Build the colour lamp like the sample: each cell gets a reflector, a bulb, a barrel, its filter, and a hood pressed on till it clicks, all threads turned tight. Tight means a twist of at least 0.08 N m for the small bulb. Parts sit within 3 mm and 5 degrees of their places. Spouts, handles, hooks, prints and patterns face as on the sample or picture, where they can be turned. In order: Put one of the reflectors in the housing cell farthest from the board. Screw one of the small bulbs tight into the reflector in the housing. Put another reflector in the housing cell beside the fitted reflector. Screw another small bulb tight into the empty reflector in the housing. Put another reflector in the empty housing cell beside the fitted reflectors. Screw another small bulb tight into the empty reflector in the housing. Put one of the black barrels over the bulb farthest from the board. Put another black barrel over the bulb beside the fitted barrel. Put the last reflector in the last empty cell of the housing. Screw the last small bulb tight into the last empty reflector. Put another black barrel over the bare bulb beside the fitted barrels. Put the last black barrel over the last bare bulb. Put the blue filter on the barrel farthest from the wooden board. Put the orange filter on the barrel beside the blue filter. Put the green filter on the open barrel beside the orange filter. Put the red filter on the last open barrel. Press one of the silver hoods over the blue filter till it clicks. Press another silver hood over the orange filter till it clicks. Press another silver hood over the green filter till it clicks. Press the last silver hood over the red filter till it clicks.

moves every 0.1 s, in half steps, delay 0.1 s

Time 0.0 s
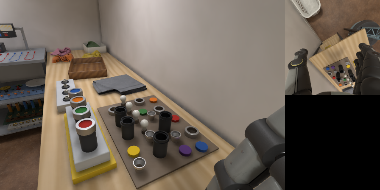C528 R542533255500600500401500511152t500408676i530590678m500590678r470590678e483381311

hold
R500498500t500503500i500497500m500497500r500497500
R500496500t500507500i500493500m500493500r500493500
R498494500t500510500i500490500m500490500r500490500
Rt500510499i500490499m500490499r500490499
Rt500509499i500490499m500490499r500490499
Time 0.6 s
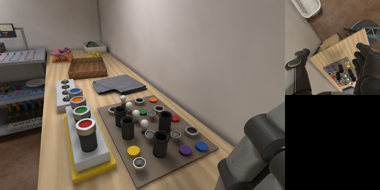C528 R542532255499600500401499511141t500416677i530581679m500581679r470581679e483381311

Rt500507500i500490500m500490500r500490500
Rt500507500i500490500m500490500r500490500
Rt500507500i500489500m500489500r500489500
Rt500507500i500489500m500489500r500489500
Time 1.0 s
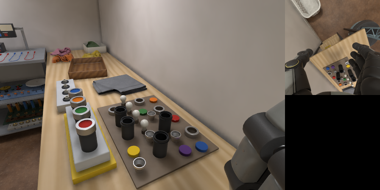C528 R542532255499600500401499511119t500425676i530568678m500568678r470568678e483381311

Rt500508499i500489500m500489500r500489500
Rt500508499i500489500m500489500r500489500
Rt500509499i500488500m500488500r500488500
Rt500509500i500488500m500488500r500488500e498502502
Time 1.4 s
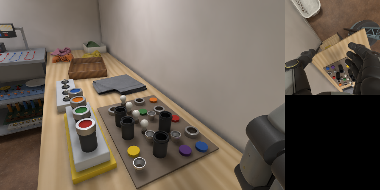C528 R542532255499600500401499511097t500434676i530555678m500555678r470555678e483381311

R500498500t500510500i500495500m500495500r500495500e495504503
Rt500511500i500495500m500495500r500495500e493506503
Rt500510500i500496500m500496500r500496500e493506503
Rt500510500e493508505
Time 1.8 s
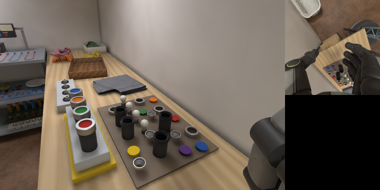C528 R542532255500600500401500511077t500445676i530546678m500546678r470546678e482381312

Rt500502500i500498500m500498500r500498500e491508504
Rt500512499i500492499m500492499r500492499e491510504
Rt500502500i500499500m500499500r500499500e489512506
Rt500502500e489512506
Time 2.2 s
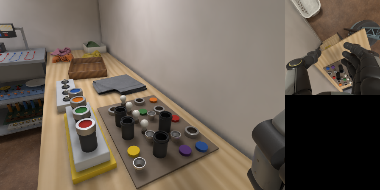C528 R542532255500600500401500511063t500454675i530540678m500540678r470540678e480383313

Rt500500501e487514506
R500498500i500502500m500502500r500502500e487516506
Re484518507
Re484518507
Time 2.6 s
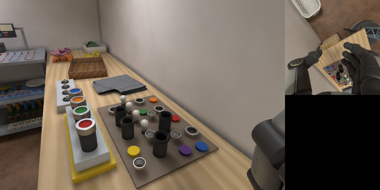C528 R542532255500600500401500511064t500455676i530542678m500542678r470542678e478386314

Re484520507
Re483520505
Re483520505
Re485522505
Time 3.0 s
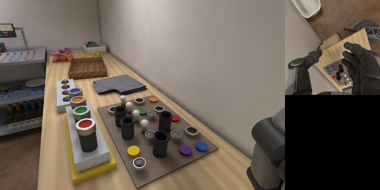C528 R542532256500600500401500511064t500455676i530543678m500543678r470543678e474390315

Re485522505
Re483522505
Re483524505
Re483524505
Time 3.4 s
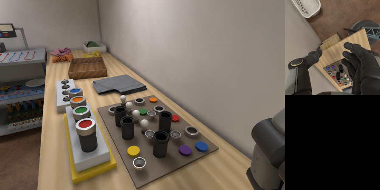C528 R542532255500600500401500511064t500455676i530543678m500543678r470543678e471394316

Re483524505
Re483524505
Re483524505
Re483524503
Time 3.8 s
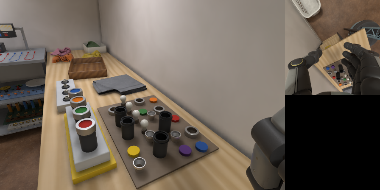C528 R542532256500600500401500511064t500455676i530543678m500543678r470543678e467399317

Re483526503
Re483526503
Re483526503
Re485526503
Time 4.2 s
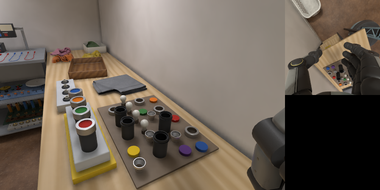C528 R542531255500600500401500511064t500455676i530543678m500543678r470543678e464404318

Re485526503
Re486526501
Re486528501
Re484528501
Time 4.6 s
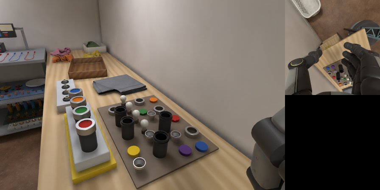C528 R542532255500600500401500511064t500455676i530543678m500543678r470543678e461410318

R498500500e484528501
Re486528501
Re488524500
Re490520500
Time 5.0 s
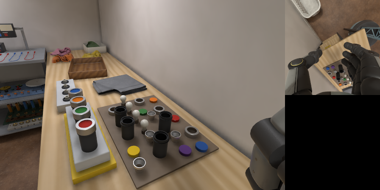C528 R542532255500600500401500511064t500455676i530543678m500543678r470543678e457415319

Re492518501
Re494516501
R500502500
Re496510499
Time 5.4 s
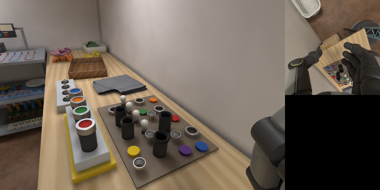C528 R542531256500600500401500511064t500455676i530543678m500543678r470543678e455419319

hold
hold
Re498504500
hold
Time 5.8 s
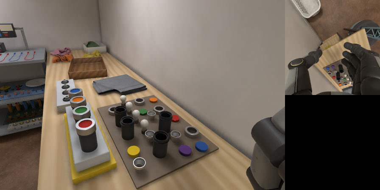C528 R542531255500600500401500511064t500455676i530543678m500543678r470543678e455420319

hold
hold
hold
R495508507t500502499i500499500m500499500r500499500
R490516519t500503499e502504525
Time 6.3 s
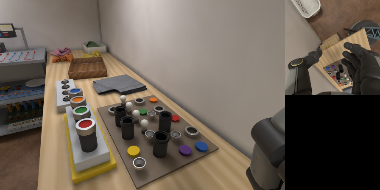C528 R542532255500600500401499511064t500455676i530543678m500543678r470543678e455421318

R481532539500498500500t500507499i500497500m500497500r500497500e500506545
R473546556t500501500i500499500m500499500r500499500
R467558567500498500500t500499500
R464560573500498500500
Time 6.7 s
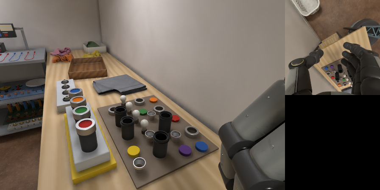C528 R539538263500600500401500510058t500459675i530541678m500541678r470541678e454421325

R461564578500496500500
R461566580
R461564580500498500500
R461564578500498500500
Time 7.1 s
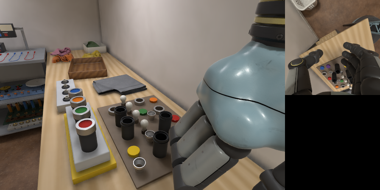C528 R531551278500600500400500508060t500457675i530541678m500541678r470541678e450420334

R463564579500496500500
R461564578e490504531
R461564578500498500500e492506531
R461566578500498500500e494510533
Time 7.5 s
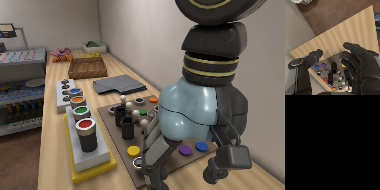C528 R523564294500600500400500506060t500457675i530541678m500541678r470541678e448421341

R463566579500496500500e498514534
R461566578e500516535
R461564578500496500500e502516535
R461566578e502518533
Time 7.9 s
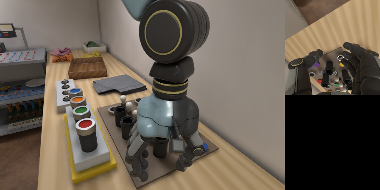C528 R515578310500600500400500505061t500457675i530541678m500541678r470541678e447423349

R464568577
R462568574502498500500
R467562569502496500500
R471556558
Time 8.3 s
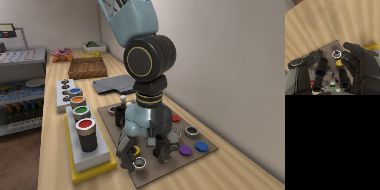C528 R508592326500600500400500503061t500457675i530541678m500541678r470541678e448428356

R480542541
R488528522
R494512509
hold
